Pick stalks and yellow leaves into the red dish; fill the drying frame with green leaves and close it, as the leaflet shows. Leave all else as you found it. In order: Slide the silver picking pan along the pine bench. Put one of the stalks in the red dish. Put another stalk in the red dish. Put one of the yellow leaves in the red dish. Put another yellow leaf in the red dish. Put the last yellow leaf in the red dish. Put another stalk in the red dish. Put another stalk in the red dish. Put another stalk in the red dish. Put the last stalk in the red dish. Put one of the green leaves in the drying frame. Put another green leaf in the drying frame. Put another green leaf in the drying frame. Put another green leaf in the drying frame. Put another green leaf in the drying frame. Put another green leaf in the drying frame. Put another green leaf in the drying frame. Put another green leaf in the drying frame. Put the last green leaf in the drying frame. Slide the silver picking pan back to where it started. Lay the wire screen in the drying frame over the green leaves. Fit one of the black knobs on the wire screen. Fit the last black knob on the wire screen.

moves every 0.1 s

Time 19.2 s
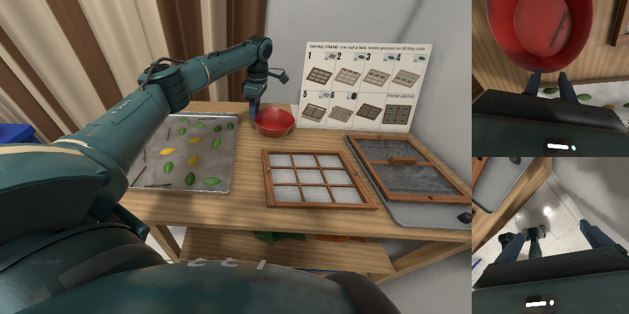C545 R626573263500600500585500447110e616501190 L512588394501600501463502407033e460540340 E532544

L449501517499485500500
L449500517500484500500
L449500517500484501500
L449500518500485501500
L449500518500486500500
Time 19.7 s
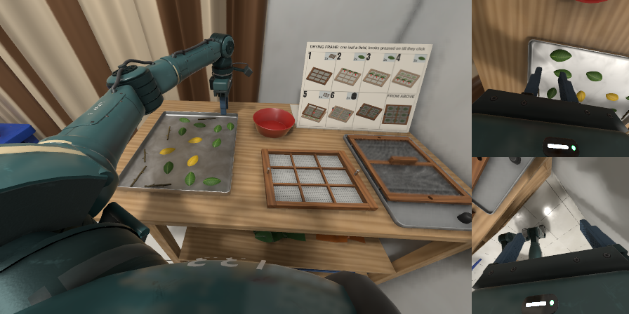C545 R626573263500600500585500447110e616501190 L485588403500600501490501400033e445541339 E532544

L449501518499487500500
L453504516499489501500e492496499
L464510512500492501500
L476514508501495500500
L488511504
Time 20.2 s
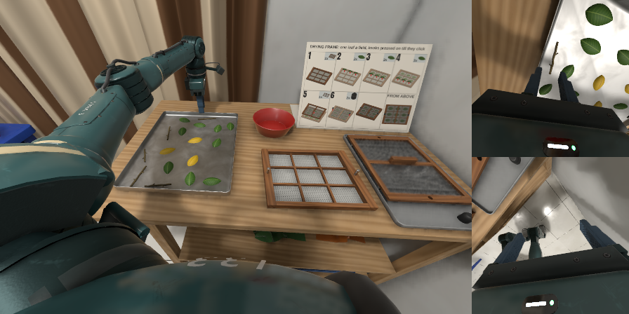C545 R626573263500600500585500447110e616501190 L464592410500600500508500400033e440541339 E532544

L496504502
hold
hold
hold
L504505497500499500488
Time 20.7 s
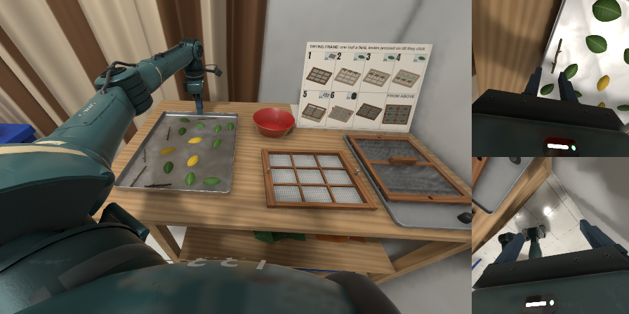C545 R626573263500600500585500447110e616501190 L462593411500600500509500400033e440541339 E532544

L508511494500498500500
L506515495
L503516498500499500500
L501514500
L500511500
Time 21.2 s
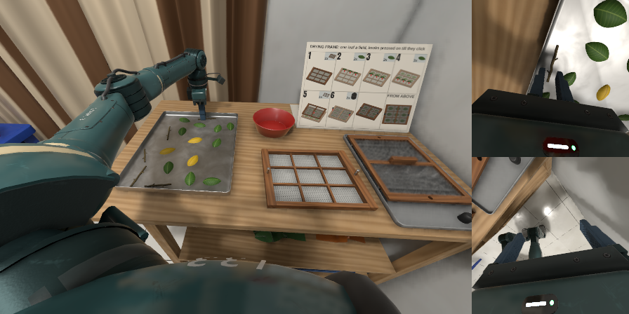C545 R626573263500600500585500447110e616501190 L465600409500600500511500401021e439545338 E532544

L500506500
hold
hold
L500500500
L500500500500500500478
hold
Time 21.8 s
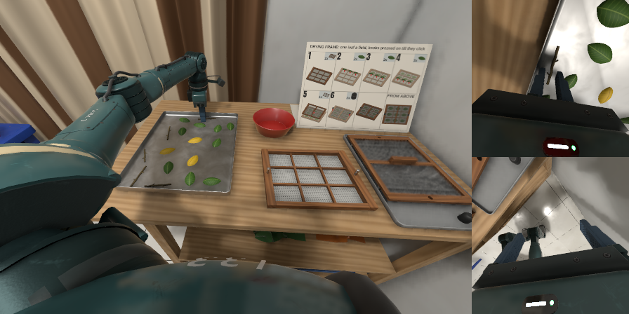C545 R626573263500600500585500447110e616501190 L465601409500600500511500401017e439546338 E532544

hold
hold
hold
hold
L501485500
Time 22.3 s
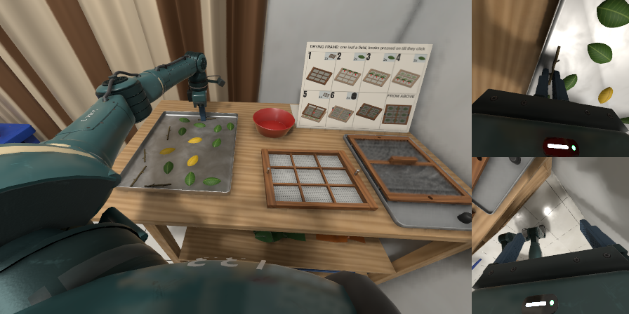C545 R626573263500600500585500447110e616501190 L465601409500600500511500401009e439546338 E532544

L505471499500501500500
L520466496501503499500
L536470493502504499500
L547481491503505499500e512492503
L552493490503506498500e516496502
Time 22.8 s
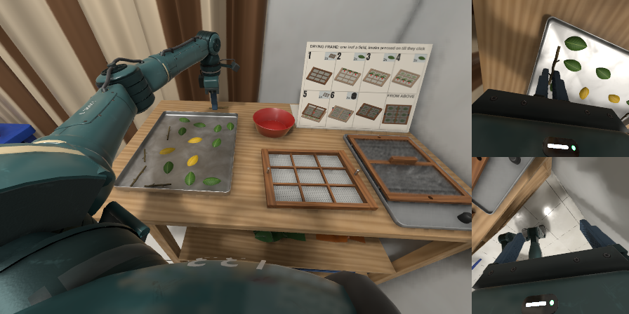C545 R626573263500600500585500447110e616501190 L481587406502600504505504400009e441540339 E532544

L555500489503506498500e520500502
L555501489503506498500e523500502
L555501489504506498500
L555499490504506498500
L554500490504506498500
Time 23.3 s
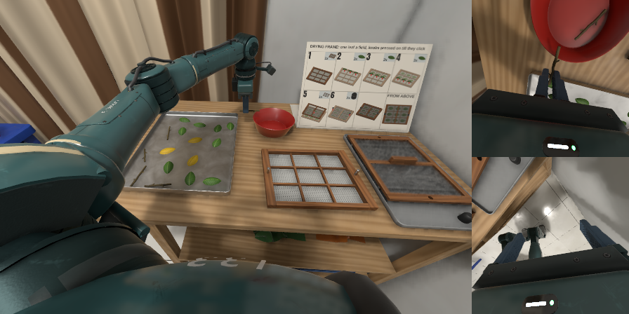C545 R626573263501600500585500447110e616501190 L511587400506599510493510401009e455540340 E532544

L553502490504506498500
L549512491503505499500
L542522492503504499500
L527529495
L512528498502502499516
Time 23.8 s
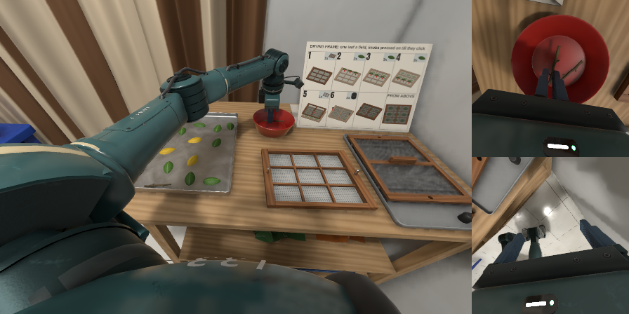C545 R626573263500600500585500447110e616501190 L532597396508599514487515402009e472544337 E532544

L503518500
L500506500
hold
hold
hold
L498486500
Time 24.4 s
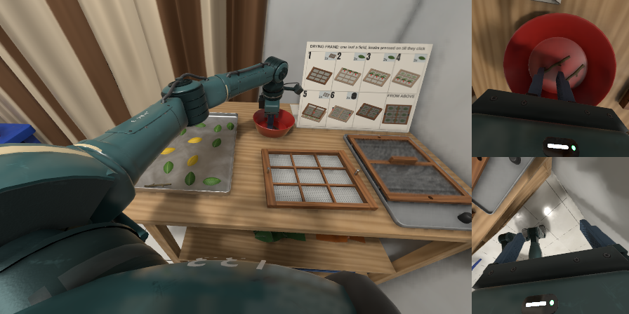C545 R626573263500600500585500447110e616501190 L532600396509598515486516402025e471546337 E532544

L494473498499499501500e493484502
L479472493498498501500
L462479488497498501515
L451488486497497501500
L448495484496496501500
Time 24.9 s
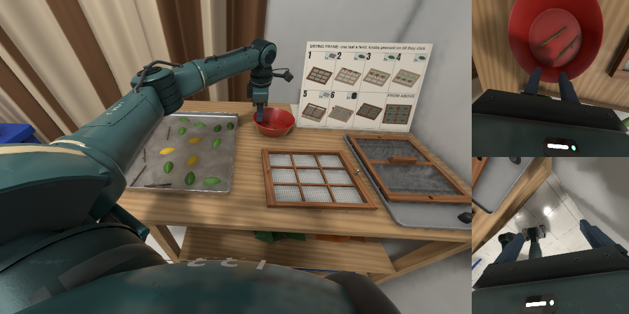C545 R626573263500600500585500447110e616501190 L518588392507599513489514402039e454541340 E532544

L448499484495496502500
L448501484495496502500
L448501483495496502500e452499490
L447501484496495502500
L447500484496496502500
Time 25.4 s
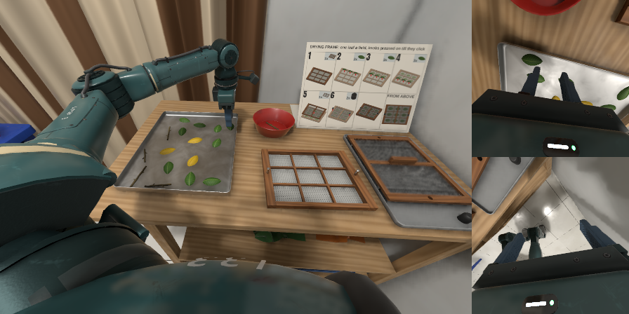C545 R626573263500600500585500447110e616501190 L490588383503600506497507400040e428542336 E532544

L448502484495496502500
L449503484496496502500
L452505485497497502500
L463510489498498501500
L476514493498499501500
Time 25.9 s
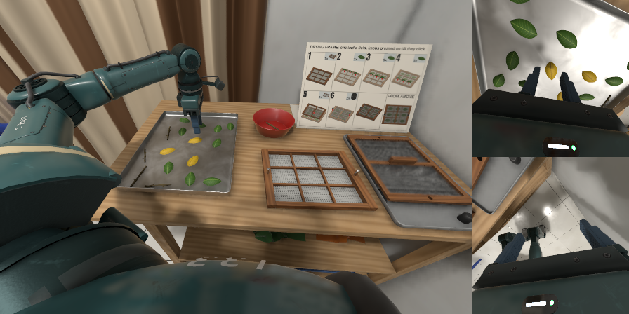C545 R626573263500600500585500447110e616501190 L465590376500600501503501400040e408543326 E532544

L488510497
L496504499
hold
hold
L501512500
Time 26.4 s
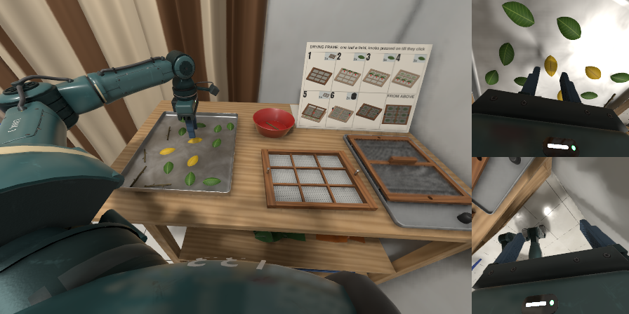C545 R626573263500600500585500447110e616501190 L461593375500600500503500400040e406543324 E532544

L501523499500499500500
L500521499
L500512500
L500506500
L501505500
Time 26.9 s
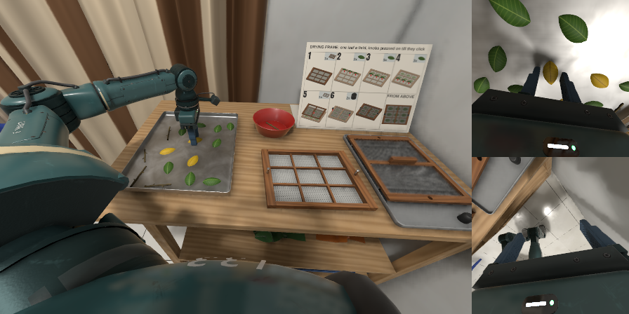C545 R626573263500600500585500447110e616501190 L462601375500600500504500400040e406545324 E532544

hold
hold
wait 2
L500502500500500500488
hold
hold
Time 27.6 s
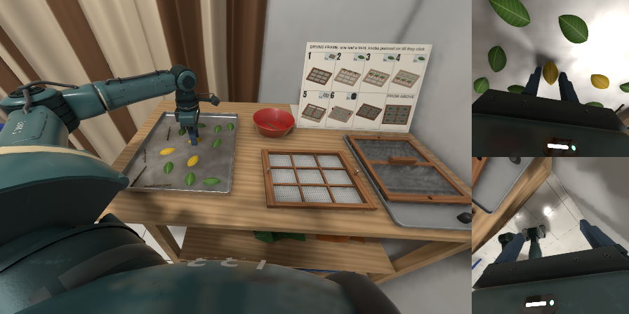C545 R626573263500600500585500447110e616501190 L462601375500600501504501400030e406545324 E532544

hold
hold
L500499500
L500496500
hold
hold
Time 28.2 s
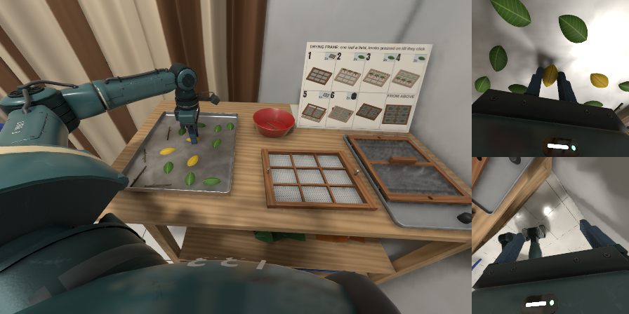C545 R626573263500600500585500447110e616501190 L462600375500600500504500400029e406545324 E532544

hold
L502485501501501500495
L507471501501502500500
L522468504500503500500e516492512
L537474508500504500500e530493520
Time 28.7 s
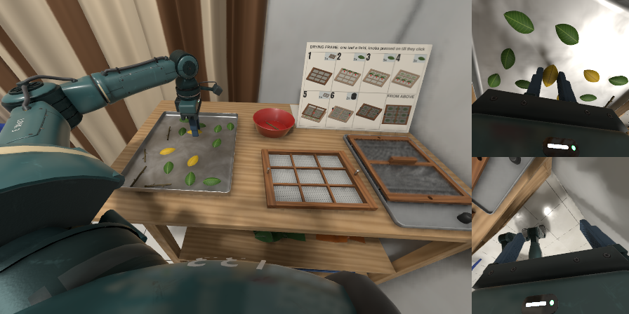C545 R626573263501600500585500447110e616501190 L466591376500600501501501400028e409543326 E532544

L548484511501505500500e539496523
L553494511501505499500e542498521
L555500512501505499500
L555501512502506499500
L554501511502506499500
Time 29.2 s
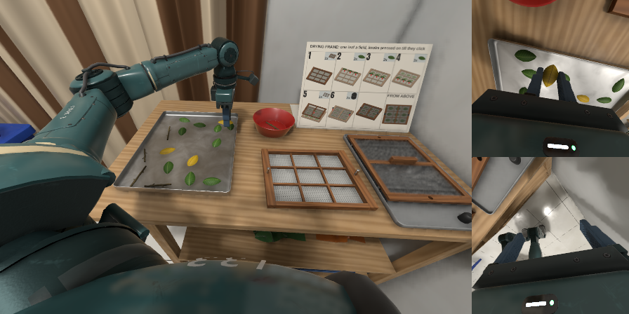C545 R626573263501600500585500447110e616501190 L494587381501600502491502400028e432542337 E532544

L554500512502506499500
L554500512501506499500
L553501512501506500500
L550509511502505500500
L544519510502504499500
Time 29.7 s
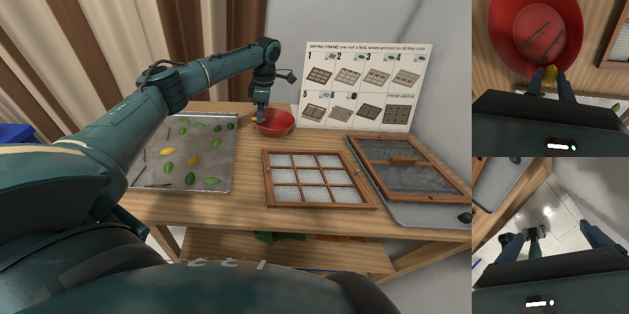C545 R626573263501600500585500447110e616501190 L523588387502600503481503402028e463541339 E532544

L527528507502503499500
L512529504501502499510
L503519502501501500508
hold
hold
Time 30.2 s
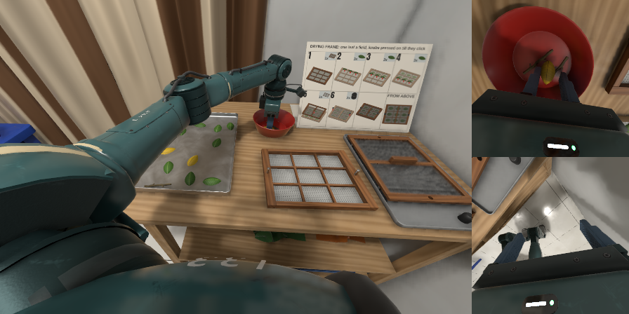C545 R626573263500600500585500447110e616501190 L531599389502600505477505403036e473545337 E532544

hold
L500501500
hold
hold
hold
